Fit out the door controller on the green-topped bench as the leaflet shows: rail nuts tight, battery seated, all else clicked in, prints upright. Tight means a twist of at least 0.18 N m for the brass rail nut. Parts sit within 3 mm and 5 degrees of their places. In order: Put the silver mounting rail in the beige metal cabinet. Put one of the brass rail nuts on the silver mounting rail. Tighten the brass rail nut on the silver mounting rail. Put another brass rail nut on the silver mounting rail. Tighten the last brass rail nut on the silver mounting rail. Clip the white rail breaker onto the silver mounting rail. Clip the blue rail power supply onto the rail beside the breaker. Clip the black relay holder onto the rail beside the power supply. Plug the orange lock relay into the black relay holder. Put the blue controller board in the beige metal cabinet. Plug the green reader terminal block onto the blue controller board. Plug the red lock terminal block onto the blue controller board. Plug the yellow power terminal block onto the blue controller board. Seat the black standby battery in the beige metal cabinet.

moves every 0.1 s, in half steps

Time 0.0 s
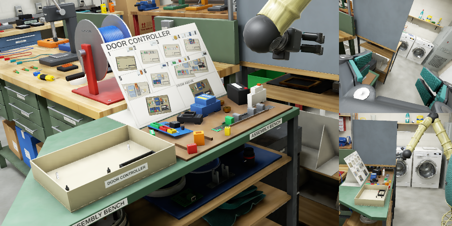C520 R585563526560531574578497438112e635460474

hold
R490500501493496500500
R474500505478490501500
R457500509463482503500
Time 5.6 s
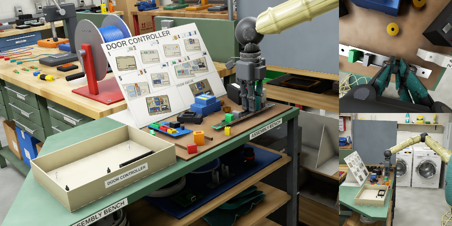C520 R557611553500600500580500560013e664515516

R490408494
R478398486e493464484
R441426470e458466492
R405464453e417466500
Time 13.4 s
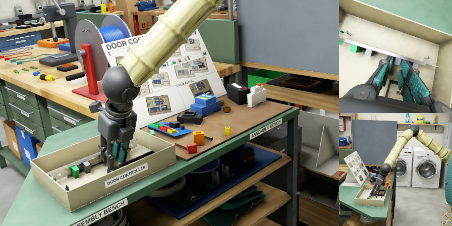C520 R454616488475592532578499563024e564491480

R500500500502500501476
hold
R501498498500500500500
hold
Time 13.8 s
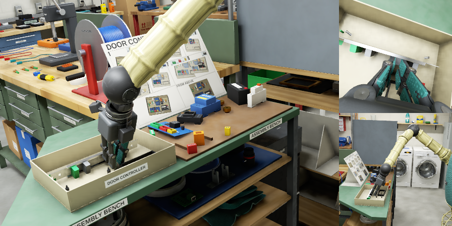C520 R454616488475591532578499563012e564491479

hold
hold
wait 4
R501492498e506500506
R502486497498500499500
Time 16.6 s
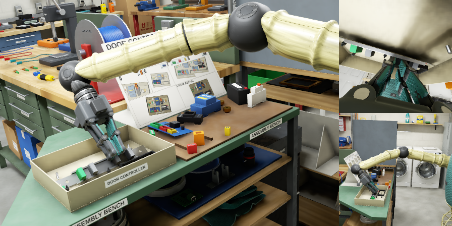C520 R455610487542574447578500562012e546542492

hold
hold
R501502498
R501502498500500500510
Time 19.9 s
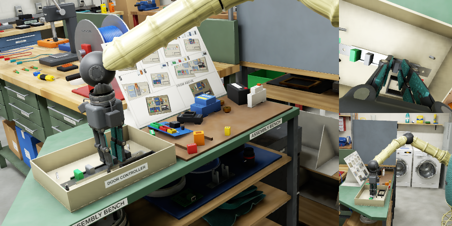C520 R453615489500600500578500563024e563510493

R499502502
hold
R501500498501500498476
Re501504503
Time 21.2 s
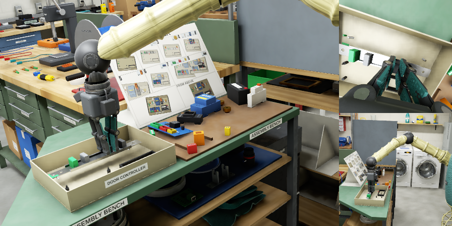C520 R450608492500600500578500562013e563510493

R473502535
R485498517
R495498504
hold
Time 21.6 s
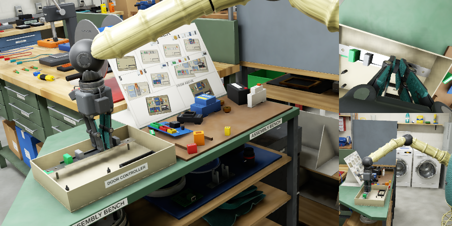C520 R446609498500600500579500562013e560513493

hold
R500500500
R500504500499500502500
R500510500
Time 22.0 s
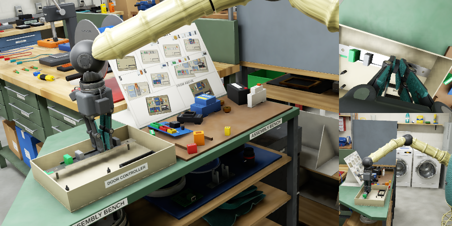C520 R446609498500600500579501562013e560514493

R500516500
R501518498
R499520497
R501518498e497514505
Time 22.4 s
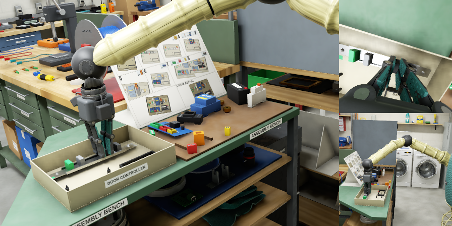C520 R446613498499600499579501562013e559515493

R500518500e499514506
R500512500
hold
hold
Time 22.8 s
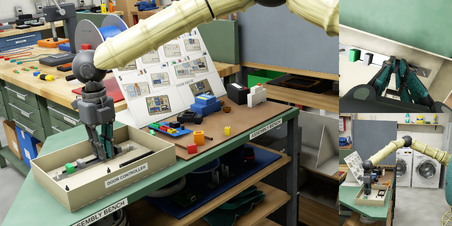C520 R446615498499600500579501562013e559517494

R500504500500500500511
hold
hold
hold
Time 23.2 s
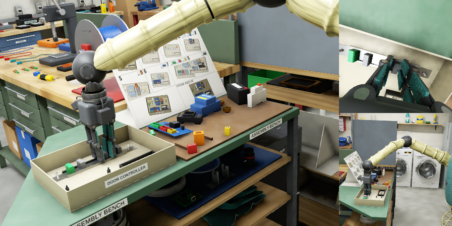C520 R446616498500600499579501562024e559517494

hold
hold
R501472498
R503444499
R517420511506500506500
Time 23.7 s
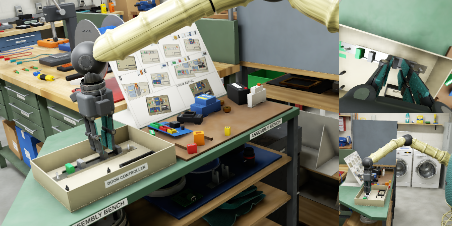C520 R446608499499600500579501562024e560514493

R538416526512500515503e570434513
R567438548519500526500
R589468562524500534500
R600484567525500532500
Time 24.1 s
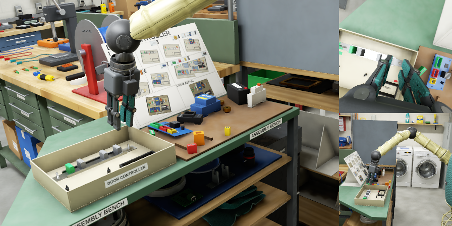C520 R462597510479596515578507562027e581498497

R599486564524498526503e624444516
R599490564519498519500e613462516
R601496568514500511500e605472513
R601498568511500505500e593482513
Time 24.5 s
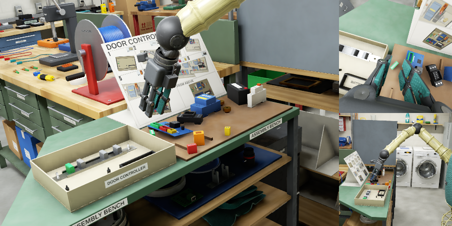C520 R483596524466590528576509564030e607488500

R600498567508500498503e589492513
R600500567504502493500e587502516
R603500566500502488500e584512519
R603500566493500484500e582520523
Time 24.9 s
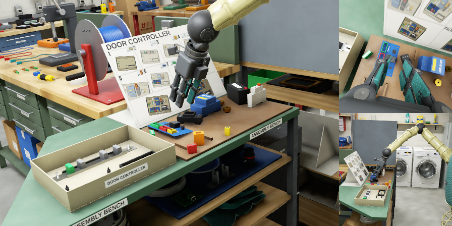C520 R506596538471591529577504564033e626489504

R601498565488500481503e577530524
R603498566481500477500e570538524
R603498566474500474500e558540524
R599498561470500472500e540538523
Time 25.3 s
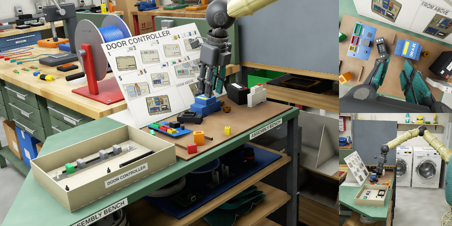C520 R528595552486598515577501564036e642496509

R590498556470500472500e523534519
R566506541478500479500e507528516
R542512526485500486503
R519510512494500491500
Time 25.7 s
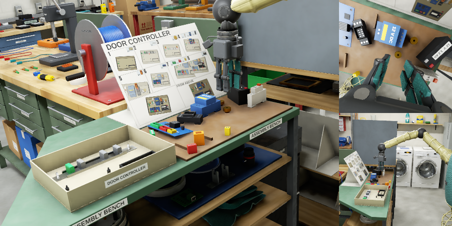C520 R541597561498600500577501564039e646503513

hold
R499498497499500497500
hold
hold
hold
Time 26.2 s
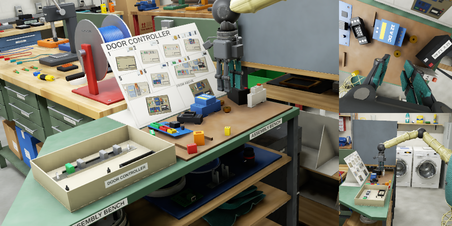C520 R541597560500600499577500564039e646503513

hold
hold
R498500499
hold
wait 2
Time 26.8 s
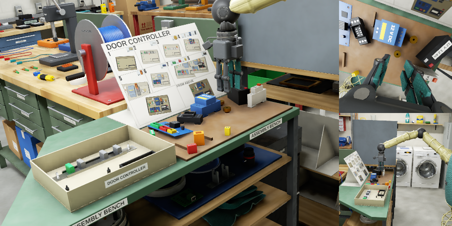C520 R541597561500600499577500564039e645503513

R491516511
R483534520
R487548518
R495548508
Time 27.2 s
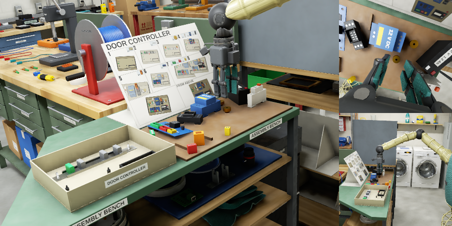C520 R539604564500600499577500564039e641506515

R500542500
R499540497
R498540499
R500534500e499518509
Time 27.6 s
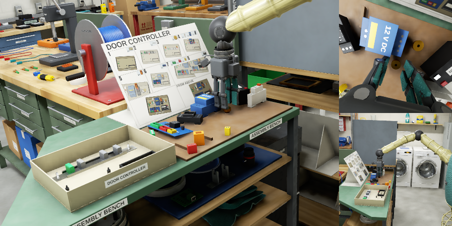C520 R539613564500600499577500564039e639509517

R500520500
hold
hold
R499496497502500501461
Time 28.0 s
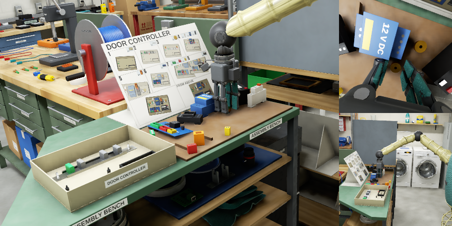C520 R539616564500600499577500564039e639511517

hold
R500500500500500500500
hold
hold
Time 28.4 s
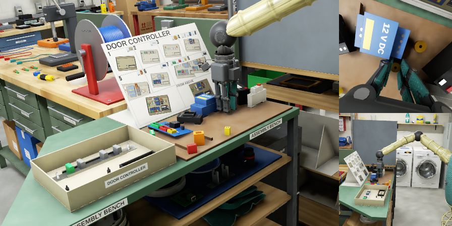C520 R539615564500600500577500564021e639510517

hold
R499472497
R499440497
R493410493502500501500
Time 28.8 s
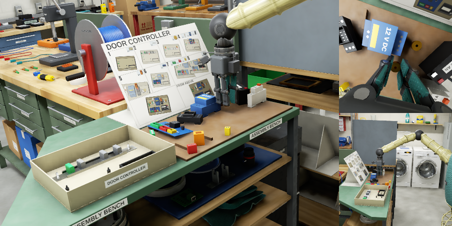C520 R539607564499600500577500564021e640508516

R481400486505498503500e511462479
R445428463514496511500e501464479
R415468440522494521500
R396492428527494524500
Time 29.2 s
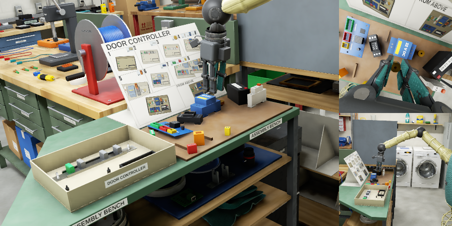C520 R525595555489599512575500567021e640500511

R396498426526494523500
R396500426521492523500e445466478
R394502425520492522500e438472478
R397502424514492518500e428474476
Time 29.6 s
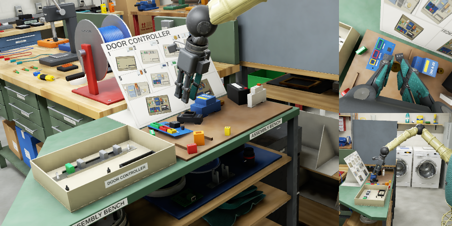C520 R503595539473593527571500570021e628491506

R395502423510492514500e419478475
R395502423505492510500
R397504424502492508500
R395502426500492507500e415502478
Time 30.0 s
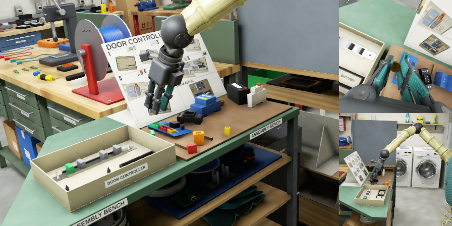C520 R481595523466590528567502574021e609488500

R397502424497492505500e415512482
R397504424494492501500e410518482
R397502424493490496500e407522480
R397504424492492490500e402534479
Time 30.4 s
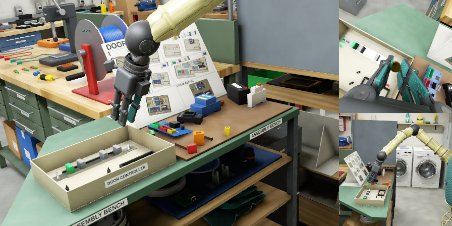C520 R458595507466591522562504578021e590491496

R398504422490492486500e397542476
R400504426488492481500e392550473
R401502424486494477500e383560465
R399504423485494472500
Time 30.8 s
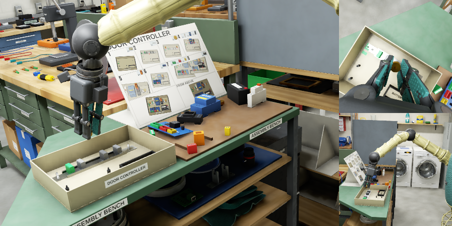C520 R437596491480597512559502581021e566502490

R401508424483494471500
R411524431484494473500
R429542444486494477500
R460554470494496487500
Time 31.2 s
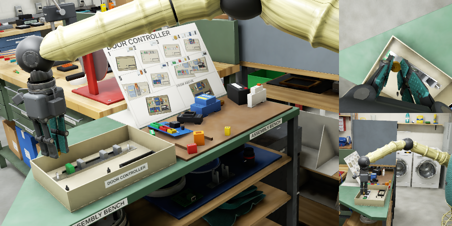C520 R419602477500600499555501583021e540520476

R486554492
R502540501e496522510
R502526501
R500514500
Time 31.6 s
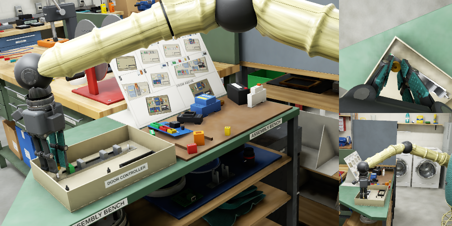C520 R418611477500600500555500583021e536526475

hold
hold
hold
hold
hold
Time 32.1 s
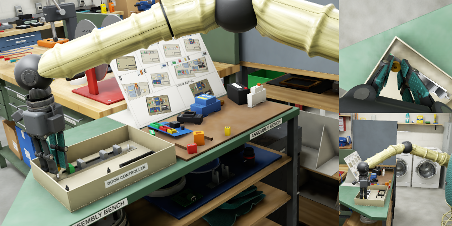C520 R418611477500600500555500583021e536527475

R502498501
R502500501
hold
hold
hold
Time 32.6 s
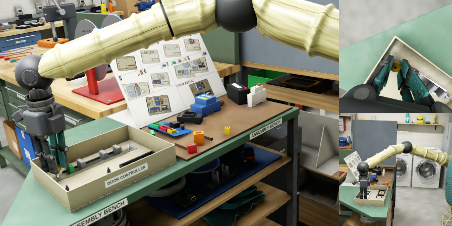C520 R419611477500600500555500583021e536526475

hold
R499502502
R499508502498500499500
R500514500
R500516500
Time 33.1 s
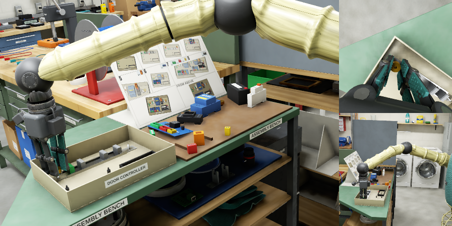C520 R419613478500600499555500583021e536528476

R502514501502506501500
R500508500502530501500
R500502500500554500500
R500502500500564500500
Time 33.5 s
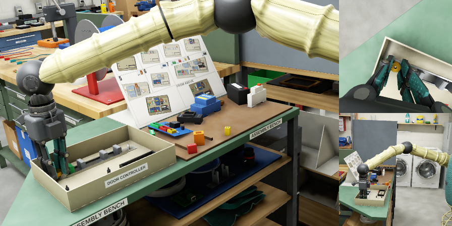C520 R419614478500600500576500565021e535527474

R500502500500562500510
R500502500500540500505
hold
hold
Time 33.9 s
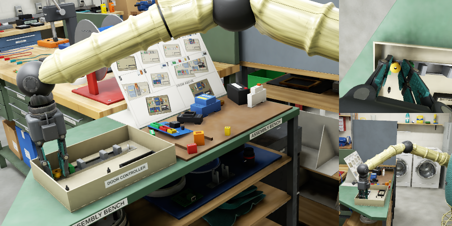C520 R419615478500600500589500546026e535525473

R501500498500496500500
R498502496500478500500e500512507
R496504491500462500500
R508502479500472500503
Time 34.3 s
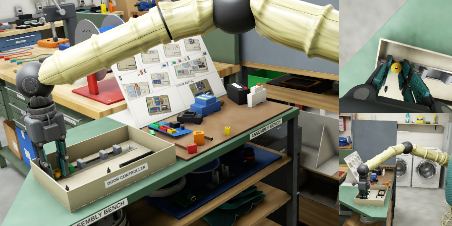C520 R419615477500600500580500560027e535527474

R522500469
R523498479
R514498500
R495500523
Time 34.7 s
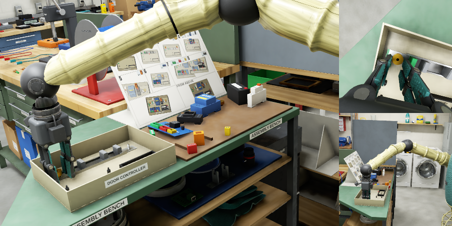C520 R422615474500600500579500562030e538523475

R478500536
R470500540500500500500
R471500539
R476500520
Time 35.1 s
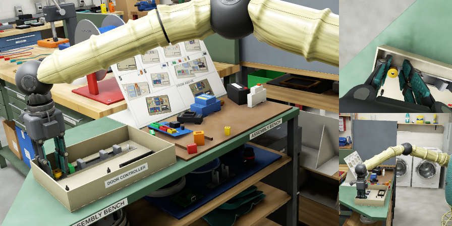C520 R416615482500600499578501562030e533530474

R487500499
R505500477
R522498464
R532498456500500500497e524466515
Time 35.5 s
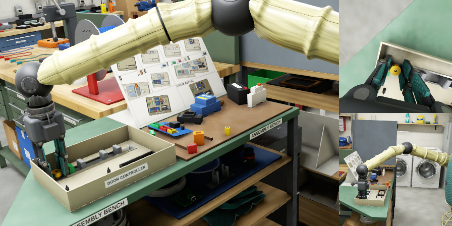C520 R418615477500600500578500562029e534528473

R531498458
R524498477
R513498498
R495500523
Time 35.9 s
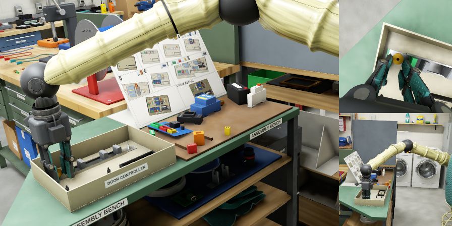C520 R422615474500600500578500562028e538523475

R478502536
R471502543500500500500
R471500539
R477500521
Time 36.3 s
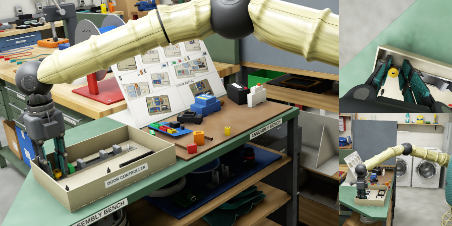C520 R416615481500600499578501562028e534530474

R486500500
R505500480
R520500463
R529498457
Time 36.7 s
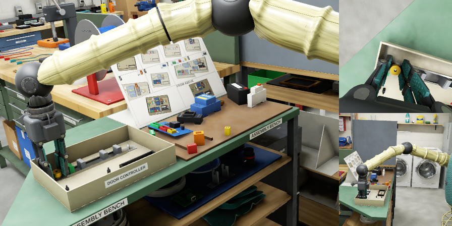C520 R418615477500600500578500562027e534528473

R529498457e522470514
R523498474
R514498497
R495500520
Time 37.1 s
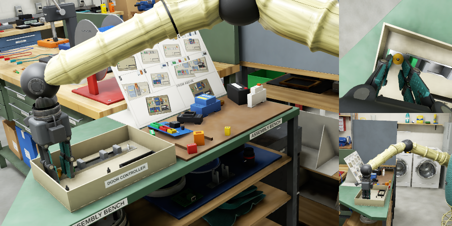C520 R422615474500600500578500562027e538523476

R480500537
R471500543
R470500540
R476500523
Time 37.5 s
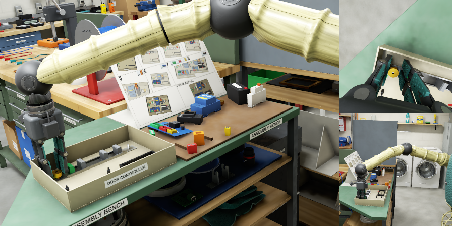C520 R416615481500600499578501562028e533530474

R486500500
R505500477
R523500463
R530500455
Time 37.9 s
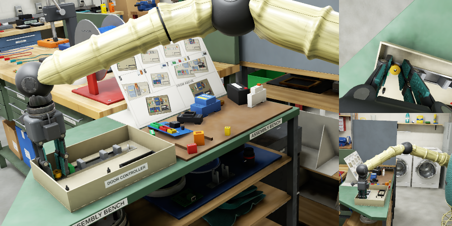C520 R418615477500600500578500562027e534528473

R529498457
R523498474
R514498497
R496498521e499516509
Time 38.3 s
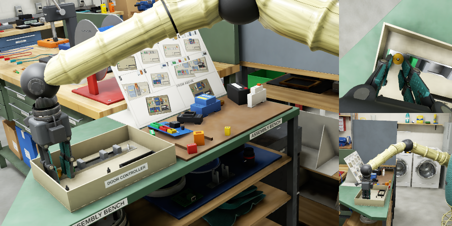C520 R422615474500600500578500562028e537522475

R480500537
R470500545
R472500541
R483500527
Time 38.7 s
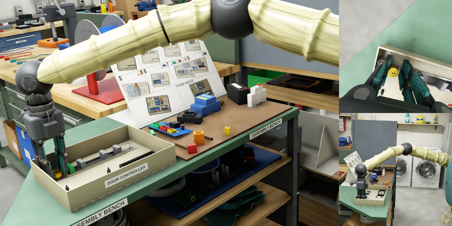C520 R416615481500600499578501562028e534530474

hold
hold
hold
R497500498
